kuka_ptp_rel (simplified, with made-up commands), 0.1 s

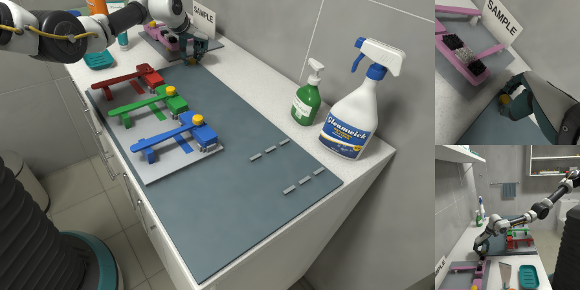R joints 48 16 41 -1 -55 19, 652 -434 27, -1 0 -100, 89 -45 -1, 35, tips 15 22 125, 24 72 126, 6 72 125, -10 40 66, -21 39 59. Torso joints 449. Base. Camera -166 -701 485, 69 14 -71, 23 -97 4

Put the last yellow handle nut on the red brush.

GRIP(26.3)
SET_thumb({thumb_x -0.1, thumb_y 8.1, thumb_z 0.0})
SET_index({index_x 0.0, index_y -8.1, index_z 0.0})
SET_middle({middle_x 0.0, middle_y -5.5, middle_z 0.1})
